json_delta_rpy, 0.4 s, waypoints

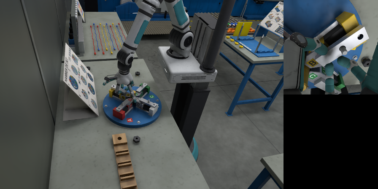R 418 136 85, 2 -16 -99, -65 -75 11, 26, tips 0 -23 133, 111 -36 130, 14 15 133, -14 14 134, -111 -36 130. Base. Camera 520 1104 835, -18 -76 -62, -98 16 8

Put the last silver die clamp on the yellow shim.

{"arm": {"position": {"x": -0.8, "y": 0.0, "z": -6.2}, "rotation": {"roll": 0.0, "pitch": 0.0, "yaw": 0.1}, "thumb": {"thumb_x": 0.0, "thumb_y": -0.9, "thumb_z": -0.2}, "index": {"index_x": 0.0, "index_y": -1.0, "index_z": 0.0}, "middle": {"middle_x": 0.1, "middle_y": 1.2, "middle_z": 0.4}, "ring": {"ring_x": -1.0, "ring_y": 0.4, "ring_z": -0.1}, "little": {"little_x": -0.6, "little_y": -0.1, "little_z": -0.5}}, "base": {"forward": 0.2, "left": -0.4, "turn_left": 0.0}}
